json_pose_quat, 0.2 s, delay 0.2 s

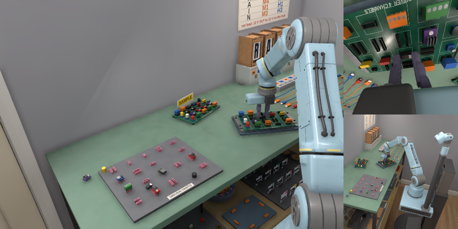R 487 -352 41, -1 0 -100, 53 85 0, 20. Base. Camera -110 469 577, 75 -47 -47, -57 -82 -8
{"arm": {"position": [0.487, -0.352, 0.041], "rotation": [0.003, -0.274, -0.962, 0.000], "gripper": 0.020}, "base": [0.000, 0.000, 0.000]}

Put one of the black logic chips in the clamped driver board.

{"arm": {"position": [0.487, -0.353, 0.044], "gripper": 0.035}}
